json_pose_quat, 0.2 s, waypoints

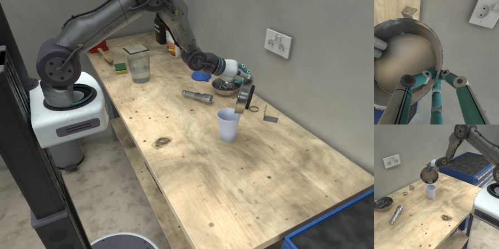R 634 -60 269, 88 -9 -47, 42 -29 86, 0, tips 0 -9 123, 2 1 121, -4 3 121. Camera 63 -764 711, 34 74 -58, 90 -44 -3
{"arm": {"position": [0.634, -0.060, 0.269], "rotation": [0.339, 0.703, 0.489, 0.390], "gripper": 0.000, "thumb": [0.000, -0.009, 0.123], "index": [0.002, 0.001, 0.121], "middle": [-0.004, 0.003, 0.121]}}

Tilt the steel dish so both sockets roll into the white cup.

{"arm": {"position": [0.631, -0.055, 0.271], "rotation": [0.374, 0.664, 0.505, 0.405], "gripper": 0.033, "thumb": [0.000, 0.017, 0.105], "index": [-0.023, -0.014, 0.093], "middle": [0.022, -0.012, 0.095]}}
